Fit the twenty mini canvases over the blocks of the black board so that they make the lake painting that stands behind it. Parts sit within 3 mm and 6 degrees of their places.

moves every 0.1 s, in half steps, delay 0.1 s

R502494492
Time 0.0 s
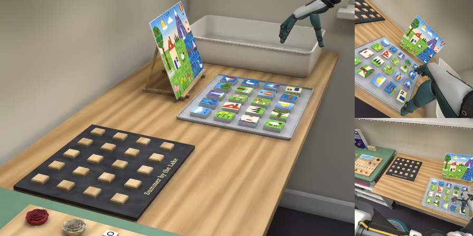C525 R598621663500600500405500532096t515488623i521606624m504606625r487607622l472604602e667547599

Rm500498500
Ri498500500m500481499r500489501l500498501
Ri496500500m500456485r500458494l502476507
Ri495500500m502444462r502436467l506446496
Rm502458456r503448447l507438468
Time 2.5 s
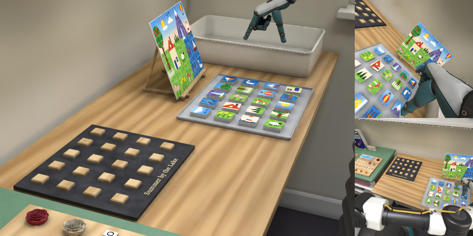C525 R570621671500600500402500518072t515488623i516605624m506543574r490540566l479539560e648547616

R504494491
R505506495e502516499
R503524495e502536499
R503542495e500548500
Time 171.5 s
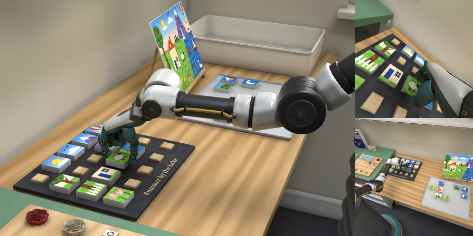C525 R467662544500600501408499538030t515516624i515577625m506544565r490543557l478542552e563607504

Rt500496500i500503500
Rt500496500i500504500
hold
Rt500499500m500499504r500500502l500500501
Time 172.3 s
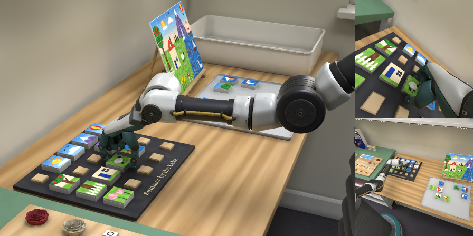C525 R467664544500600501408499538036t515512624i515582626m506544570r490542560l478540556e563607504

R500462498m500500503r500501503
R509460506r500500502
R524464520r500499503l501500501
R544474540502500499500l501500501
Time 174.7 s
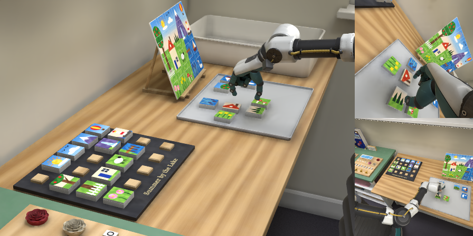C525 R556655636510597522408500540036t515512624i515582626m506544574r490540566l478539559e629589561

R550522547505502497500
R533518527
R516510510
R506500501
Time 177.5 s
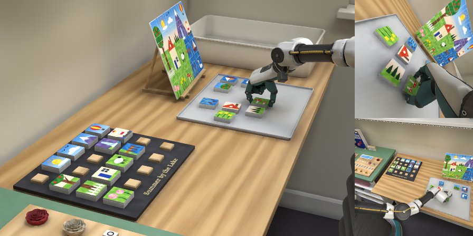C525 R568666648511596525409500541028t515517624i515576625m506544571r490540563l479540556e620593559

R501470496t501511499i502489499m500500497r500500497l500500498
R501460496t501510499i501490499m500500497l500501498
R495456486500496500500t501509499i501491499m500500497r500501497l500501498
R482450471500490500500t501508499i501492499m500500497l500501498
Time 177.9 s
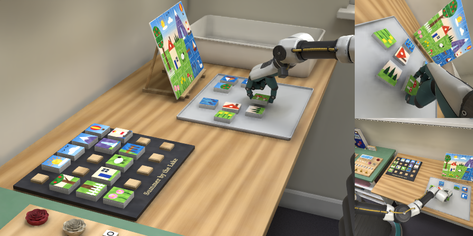C525 R568662648511596525409500541029t515516624i515576626m506544567r490540560l479540554e624590561

R463460448500480500500m500501498l500501498
R445474423500470500500t500507499i500493499r500501499l500500499
R429488402500460500500i500493499r500502500
R418494389500456500500m500500501l501500501
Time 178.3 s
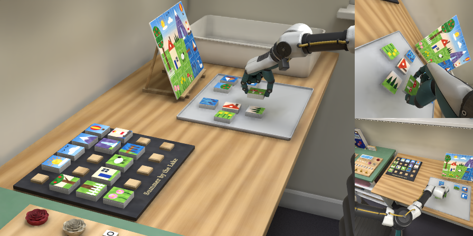C525 R561655639508596527404500529030t516516624i515577626m506545564r490541558l478542552e633584563

R413498384498452500500
R410498381498450500500
R410496381500450502500t500509499i501492499r499500499
R410496381500452502500m500500499l500500499
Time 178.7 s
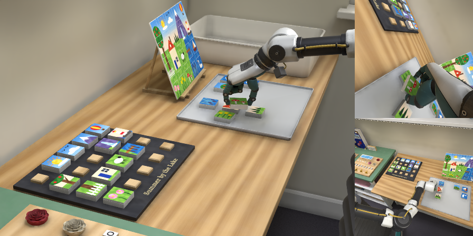C525 R545655617500596528400501496030t515516624i515577625m506545565r490543558l479541552e633588561

R412496382500452500500
R411496384498452500500
R411496386498452500500
R409498385498450500500
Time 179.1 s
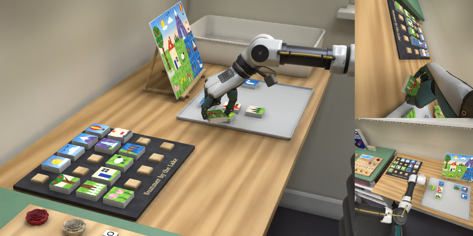C525 R526654593490596526407500463030t515516624i515577625m506545564r490542557l478541552e623600554

R411498386500452500500
R413498386500452500500
R413496386500452500500
R412496388500452500500
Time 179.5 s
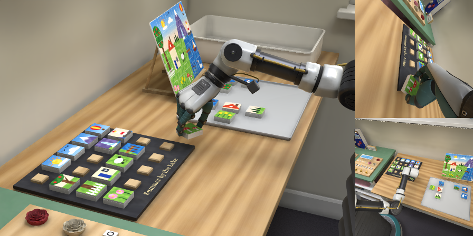C525 R508655569482596521425500434030t515516624i515577625m506545564r490542557l478541552e603611541

R414498390500452500500
R422504399500456500500
R438508417500466500500
R456512438500474500500
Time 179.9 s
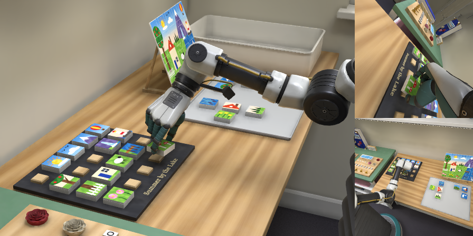C525 R490655547476596514451500413030t515516624i515577625m506545564r490542557l478541552e581612526

R473510460500484500500
R487504478500492502500
hold
R501498496
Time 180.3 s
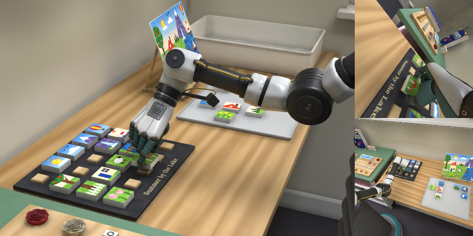C525 R483658537475596510462500407030t515516624i515577625m506545564r490542557l478541552e572609520

R502498499500500500500
hold
hold
hold
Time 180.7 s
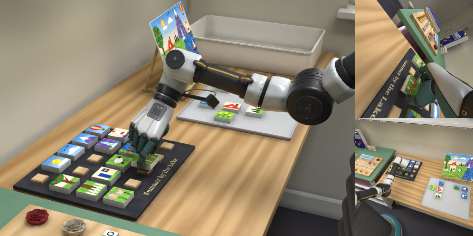C525 R483658537474596510463500407030t515516624i515577625m506545564r490542557l478541552e572609520

hold
R502496500
hold
R502496500
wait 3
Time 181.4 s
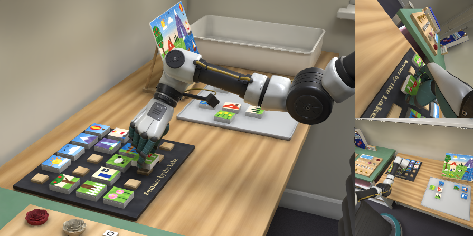C525 R483658538474596510463500407030t515516624i515577625m506545564r490542557l478541552e572609520

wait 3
R501506496
R501514496
R501522496500500498500
R502522499t501506499i501494499
R502516499t500502500i500498500
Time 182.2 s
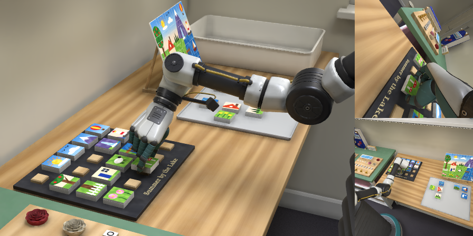C525 R483661538475596510463500407030t515516624i515577625m506545564r490542557l478541552e571608520

R502508499t500499500i500501500
R500502498t500497500i500503500
Rt500496500i500504500
hold
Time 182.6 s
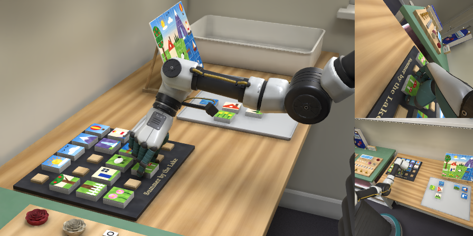C525 R483664538475596510463500407032t515514624i515578625m506545564r490542557l478541552e571608519

Ri500503500
hold
R502494499i500502500
R503486497
R502476499m500500502r500499502l500499501
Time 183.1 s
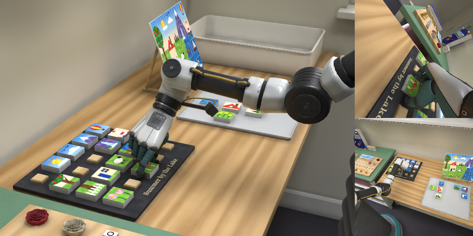C525 R483664538475596510463500407037t515511624i515582625m506545564r490542557l478541552e571608519

R500466498t500501500m500499505r500500503
R504460501m500500506r500500504l500498505
R515460514500508500500m500500506r500499503l500500504
R533466535499518498500m500500505r500500502l501499503
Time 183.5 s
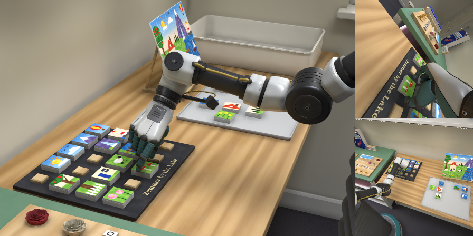C525 R484659538475596510463500407036t515512624i515582625m506544568r490542560l478540553e572608520

R554480558497530495500i500499500m500499504r500500502l501500502
R570490577495538495500r500500502
R582496592496546493500r500500502l500500502
R589496600496550493500r500500502
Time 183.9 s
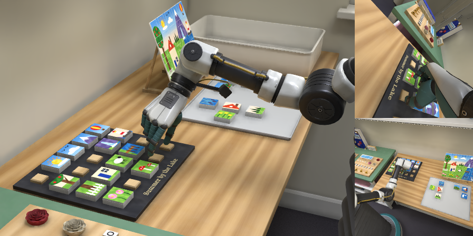C525 R493654549480597513446500416035t515512624i515582625m506543574r490542563l479540557e583612528

R592496605493552494500l500500502
R591496607493552494500r500499501
R591496607493552494500r500499501
R592496605493554496500
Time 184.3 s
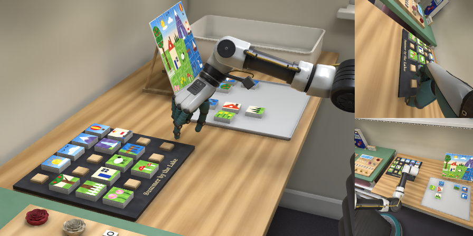C525 R511654571489598514420500440035t515512624i515581625m506543574r490541565l478539559e604609543

R592496605492554498500r500499501
R592496605492552498500
R593496607490552498500
R593496607490552498500
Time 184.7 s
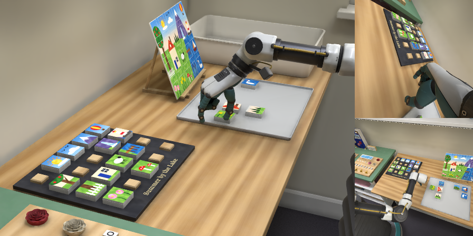C525 R530654593497599511404500474035t515512624i515581625m506543574r490540566l478540560e623598556

R593496607492552498500
R592498605492552500500
R587504598494548501500
R576512584494542501500
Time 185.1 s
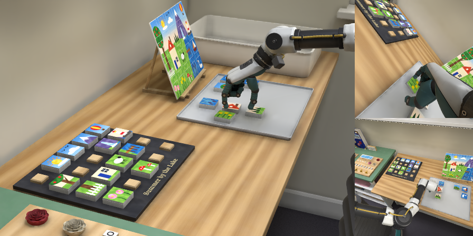C525 R548654615500600505401500510035t515512624i515581625m506543574r490540566l478540560e632583564

R559520564496532501500
R541522545498524501500
R520516519498512500500
R509506506500506500500
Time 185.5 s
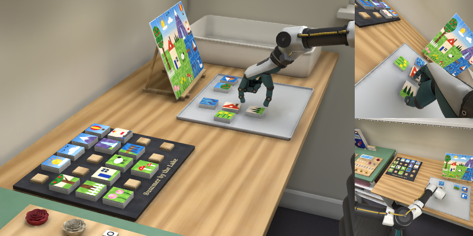C525 R561658630500600500406500534035t515512624i515581625m506543574r490540566l478540560e632583564

hold
hold
hold
hold
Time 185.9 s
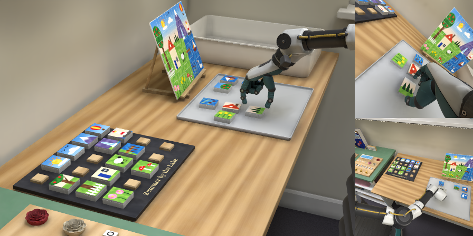C525 R562660631500600500407500536035t515512624i515581625m506543574r490540566l478540560e631584564

hold
hold
R498494493
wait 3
R501506496
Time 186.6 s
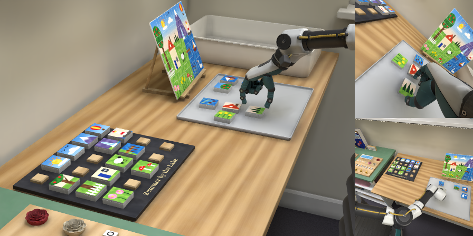C525 R561659631500600500407500536035t515512624i515581625m506543574r490540566l478540560e631584564

R501518494500500498500
R501526494
R501524496t500505500i500495500
R499516496
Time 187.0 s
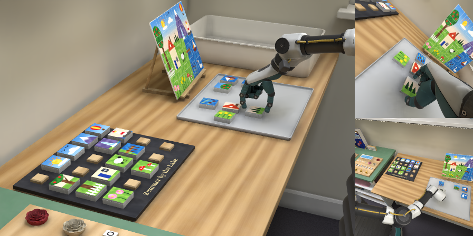C525 R562664631500600500407500536035t515512624i515581625m506543574r490540566l478540560e629587562

R499506496i500495500
Rt500504500i501495500
Rt501513498i502487498m500500498r500501498l501500498
Rt502522496i503479496m500500497r500500497
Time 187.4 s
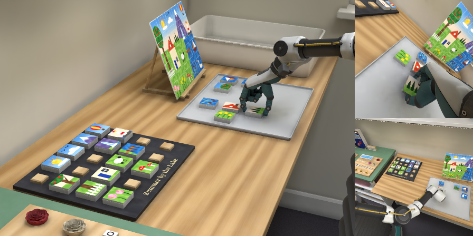C525 R561666631500600500407500536030t515515624i515577626m506543574r490540566l478540560e627589561

Rt501520496i502481496m500500497l501500497
Rt501519497m500500497r500500497
R501490496t501515498i501485498m500500497r500500497l501500498
R501480496t501513498i501487498m500500497l501500498
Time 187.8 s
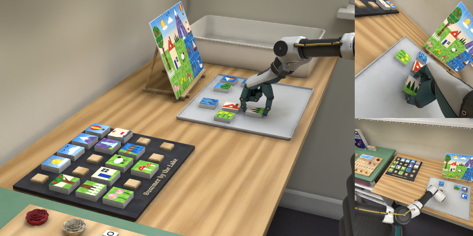C525 R562666631500600500407500536028t515517624i515576625m507543570r490540562l479540556e627589561

R501470496t501511499i501489499m500500497r500500497l500500498
R501462496t501509499i501491499m500500497l500500498
R492456492500502500500t501507499i501492499m500500497r500501497l500500498
R477452486500504500500t500506499i500493499m500501498l500501498
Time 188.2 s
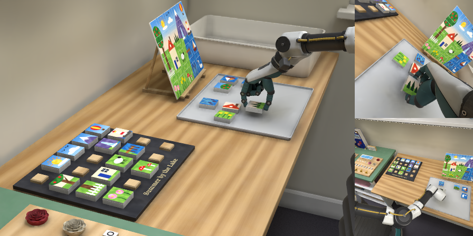C525 R562660631501600500407500536029t515516624i515577626m507543566r490540559l479540554e630585563

R454458476500508500500i500494499r500502499l500501499
R432470467500512500500m500501501l500501500
R410482457500516500500t501508499i501493499
R394492452500518500500t501509499i501491499m500501500
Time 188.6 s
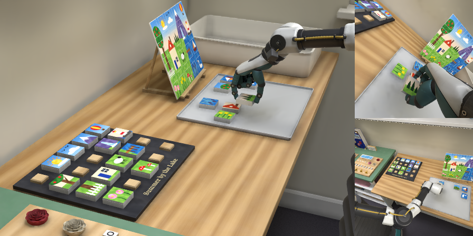C525 R551654626501600500409500542030t515516624i514577625m507544565r490542558l478541553e631584563

R387496450500520500500t501510499i502490499m500500499r500501499l500501499
R385498447500520500500t500511499i501490499m500500498
R385496447500520500500m500500498r500501498
R389496450502518500500t500510499l500500499
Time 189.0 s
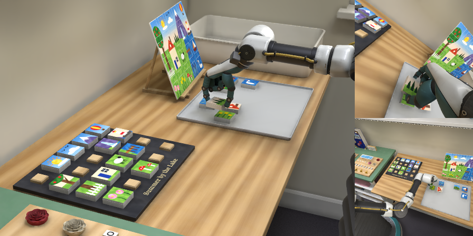C525 R529654616501600499416501554029t515516624i515577626m507545564r490543557l478542552e614600554

R393496451502518500500
R402498453502518500500t501508499i501491499
R417496461502514500500t501507499i501492499l501500500
R439496471502510499500i501493499m500500501r499500501l501500501
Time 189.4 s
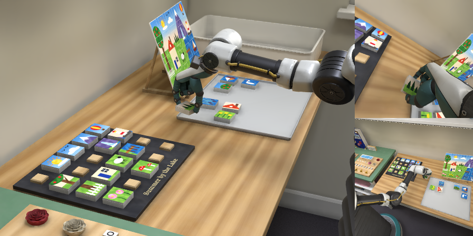C525 R507654606500600499424501565029t515516624i515577626m507545563r490543556l478542551e591606542

R464496481502506500500t500506499
R484498490500504500500t500507499m500500502r500499501l500499501
R497496497t500509499i501491499m500500501
R500494498t501511499i501490499m500500499r500500499l500500499
